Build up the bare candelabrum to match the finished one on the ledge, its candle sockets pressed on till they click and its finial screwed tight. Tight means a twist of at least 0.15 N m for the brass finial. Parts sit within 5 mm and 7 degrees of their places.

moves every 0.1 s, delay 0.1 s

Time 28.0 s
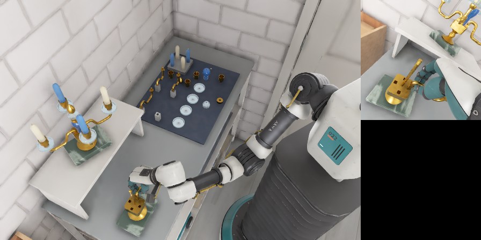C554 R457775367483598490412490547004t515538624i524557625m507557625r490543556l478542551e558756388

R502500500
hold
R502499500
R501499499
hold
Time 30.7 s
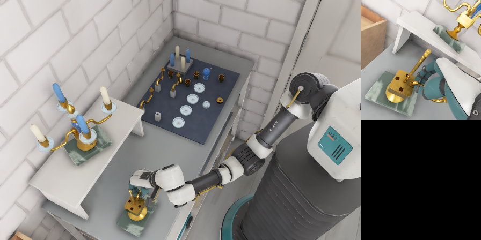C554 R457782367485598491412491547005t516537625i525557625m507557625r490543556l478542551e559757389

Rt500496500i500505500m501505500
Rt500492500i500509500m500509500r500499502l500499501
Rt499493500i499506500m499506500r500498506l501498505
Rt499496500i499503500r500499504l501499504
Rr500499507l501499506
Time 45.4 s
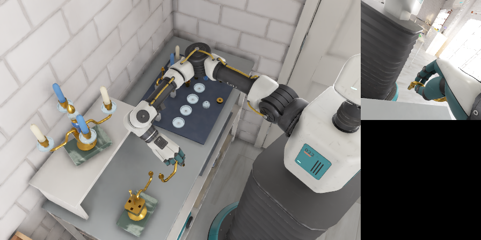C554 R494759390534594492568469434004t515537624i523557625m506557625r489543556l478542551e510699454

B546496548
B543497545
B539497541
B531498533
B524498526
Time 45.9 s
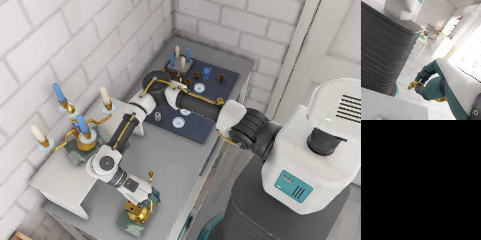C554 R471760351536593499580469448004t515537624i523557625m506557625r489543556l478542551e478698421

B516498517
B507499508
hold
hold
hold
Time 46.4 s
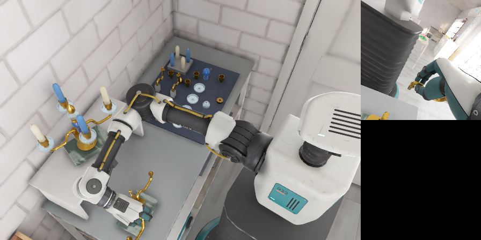C554 R466759339536593501583469453004t515537624i523557625m506557625r489543556l478542551e469697410

hold
hold
R490502503502499503500
R480505510503498507500
R470509516505498511500
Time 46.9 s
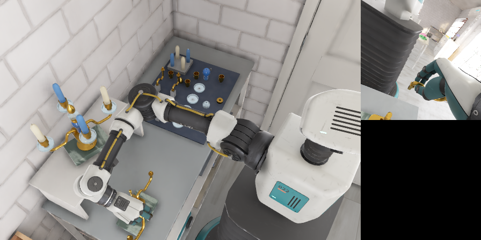C554 R465760341534594502583471453004t515537624i523557625m506557625r489543556l478542551e470699410

R465513521507498513500
R471518519507498510500
R481521515506499507500
R492520508
R498514502
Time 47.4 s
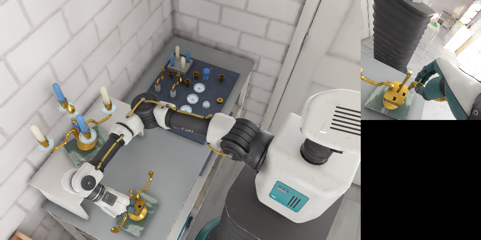C554 R449769350518598513588490453004t515537624i523557625m506557625r489543556l478542551e471710408

R501507499
hold
R502498500500499501500
hold
hold
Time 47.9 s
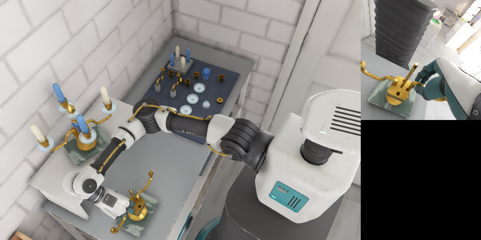C554 R449773351516598514588492454004t515537624i523557625m506557625r489543556l478542551e472714408

Rt502521492i498487495
hold
R500499499
R499500499
hold
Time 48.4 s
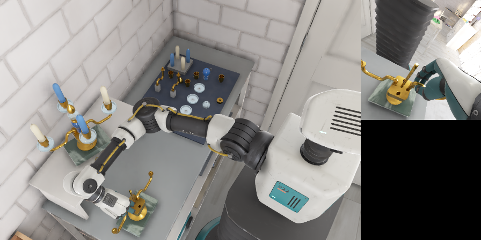C554 R448773351516598514589492454004t514537624i524556625m506557625r489543556l478542551e472714408

hold
hold
R502497500500501501500
R502496500500503501500
R502496501500505501500
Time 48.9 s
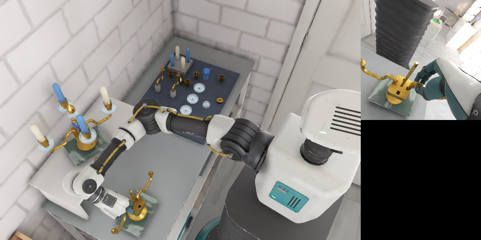C554 R448773351516598514588492454004t514537624i524556625m506557625r489543556l478542551e472714408

R502497501499505501500
R502499501499503501500
R502500500
Rt504521492i496487495m500490495
R501499499
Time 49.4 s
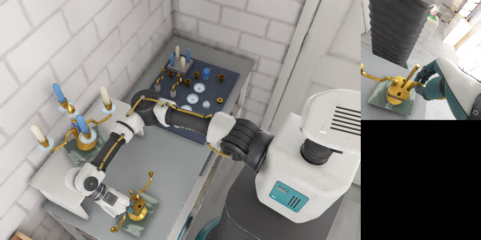C554 R449773351515598512585493448004t514537624i524556625m506557625r489543556l478542551e471706410

hold
hold
hold
R501499499501499500500
R501501499501498500500
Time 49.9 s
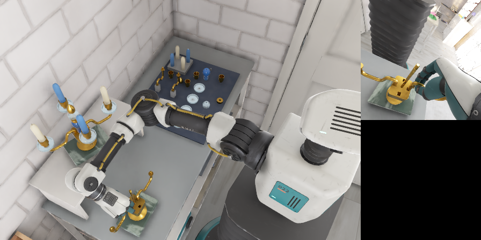C554 R449773351515598512585493448004t514537624i522556626m506557625r489543556l478542551e471707410

R501502499501498499500
R501501500
R501501500
R501501500t504521492i499488495
hold
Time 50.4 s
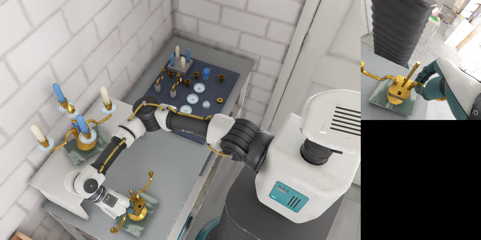C554 R448775351516598514586493450004t514537624i522556626m506557625r489543556l478542551e472713409

R501499499
R501499499
R501500500
R501500500
hold
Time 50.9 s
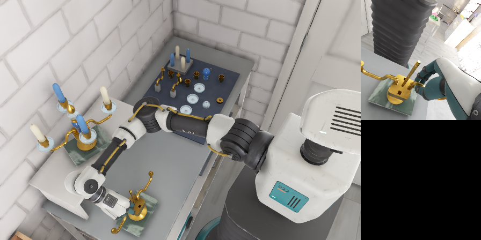C554 R448776351516598514586493450004t514537624i524556625m506557625r489543556l478542551e472714408

R501500499
hold
hold
R501499500
hold
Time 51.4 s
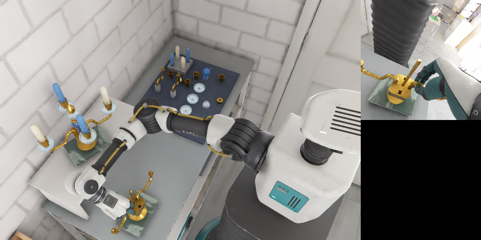C554 R448776351516598514586493450004t514537624i524556625m506557625r489543556l478542551e472715408

hold
hold
R502500499500500501500
R502502500500500502500
R502503500t505521492i497487494
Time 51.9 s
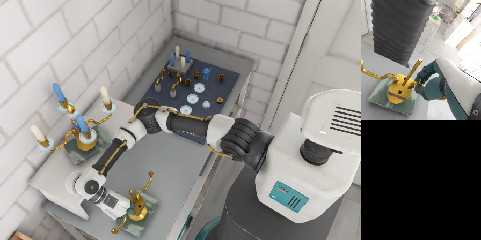C554 R449777351515598514587494450004t514537624i524556625m506557625r489543556l478542551e472715408

R501503500
R501503499
R501503499
R501504499
R501504500
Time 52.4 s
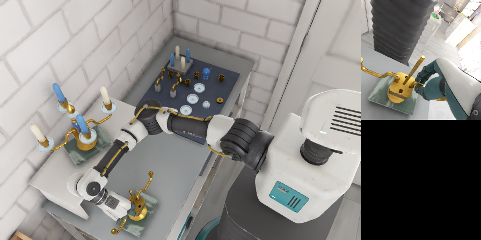C554 R449779351514598514587494450004t515537624i523556625m506557625r489543556l478542551e473717408

R501503500
R502504500
R501503499
hold
hold
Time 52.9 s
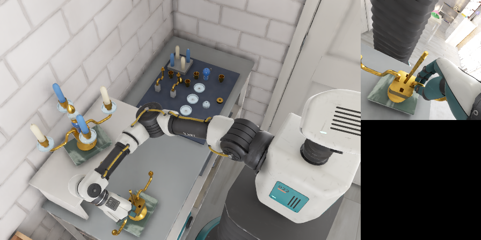C554 R449782351514598514587494450004t515537624i523556625m506557625r489543556l478542551e474720407

hold
Rt502511497i499494498m500496498
Rt500501500i500499500m500499500
Rt500498500i500502500m500502500
Rt500496500i500504500m500504500
Rt500492499i500508499m500508499r500499502l500499501
Ri500508500m500507500r501497503l501497503
Rt500496500i500505500r500498506l500499504
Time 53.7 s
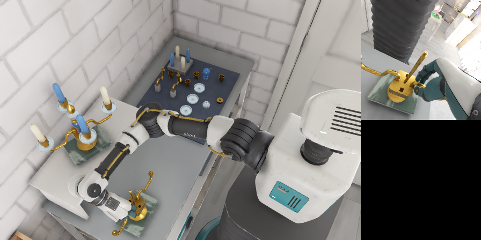C554 R448782351514598514587494450013t515532624i523561625m507561625r490543556l478542551e474720407

Rr500499504l501499503
Rr500500503l501500506
Rr500500502
R501494500r500500502
R501488500r500500502
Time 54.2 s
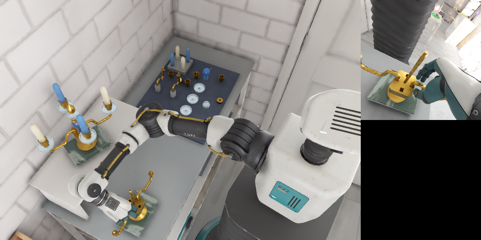C554 R448782351514598514587494450022t515528624i523566625m507566625r490540562l479539558e474720407

R502479498501501500500r500500502
R503470494502503500500r500500502
R505465491505506500500
R509466489510509499500r500500501
R512472489512512499500
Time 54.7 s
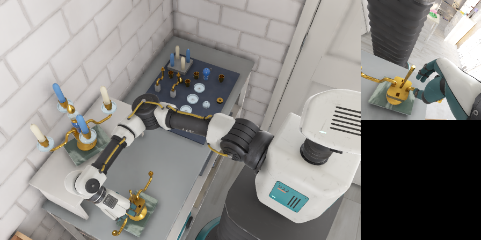C554 R449771349515597517584497446022t515528624i523566625m507566625r490540565l479540559e471709409

R514478490513513499500
R515482491513513499500
R516485491513514499500
R517487492512514499500
R518488493512513499500
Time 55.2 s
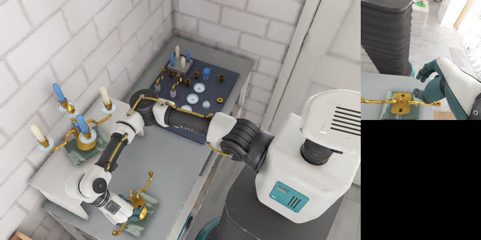C554 R456760345522591535570510429022t515528624i523566625m506566625r490540566l479540559e470704409

R518489493512513499500
R518490492512514500500
R519491492512514500500
R519492492512514499500
R518492492511514499500
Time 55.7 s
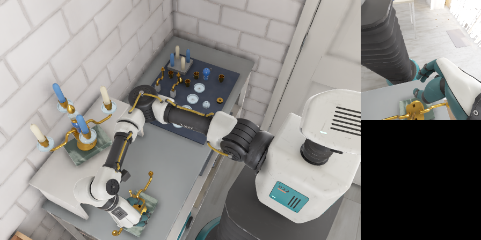C554 R466755342533582547551527418022t515528624i523566625m506566625r490540566l479540559e469700409

R518493493511514500500
R517494494510512500500
R514495495508510500500
R509496496505507500500
hold
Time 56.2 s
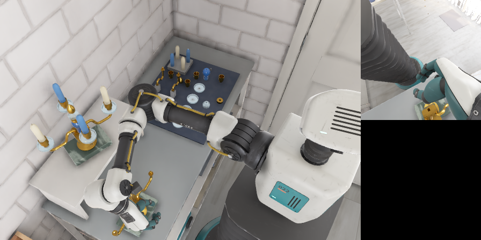C554 R475751340545572553532542415022t515528624i523566625m506566625r490540566l479540559e469698409

hold
hold
hold
R501499498
hold
R501499498
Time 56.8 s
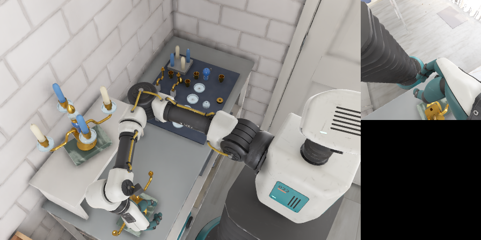C554 R476751339546571553530544415022t515528624i523566625m506566625r490540566l479540559e469697409

hold
hold
hold
B499499495
B496498487
